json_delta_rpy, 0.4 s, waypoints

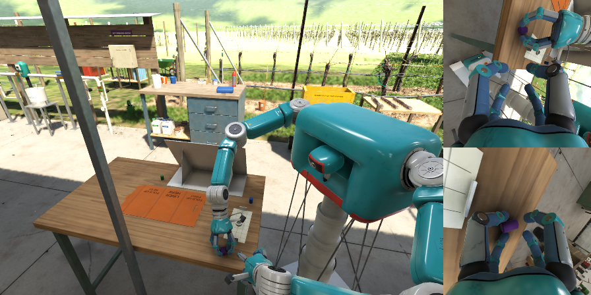R 520 3 22, 7 50 -87, 78 52 36, 37, tips 0 -27 122, 23 0 121, 0 23 122, -29 0 123. L 478 132 105, -12 -72 -68, 62 -59 52, 43, tips 0 29 123, 28 0 123, 0 -28 123, -28 0 123. Base. Camera 713 516 762, -30 -83 -48, -94 35 -1

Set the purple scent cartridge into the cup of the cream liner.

{"right": {"position": {"x": -1.7, "y": -13.2, "z": 27.3}, "rotation": {"roll": -0.4, "pitch": 0.0, "yaw": 0.4}, "grip": 0.23, "thumb": {"thumb_x": 0.0, "thumb_y": 3.2, "thumb_z": -0.8}, "index": {"index_x": -1.0, "index_y": 0.0, "index_z": 0.5}, "middle": {"middle_x": 0.0, "middle_y": -0.7, "middle_z": 0.2}, "ring": {"ring_x": 5.5, "ring_y": 0.0, "ring_z": -1.6}}, "left": {"position": {"x": 2.3, "y": -5.2, "z": -3.1}, "grip": 0.33, "thumb": {"thumb_x": 0.0, "thumb_y": -1.9, "thumb_z": -0.5}, "index": {"index_x": -3.5, "index_y": 0.0, "index_z": -1.0}, "middle": {"middle_x": 0.0, "middle_y": 3.5, "middle_z": -1.0}, "ring": {"ring_x": 3.5, "ring_y": 0.0, "ring_z": -1.0}}}
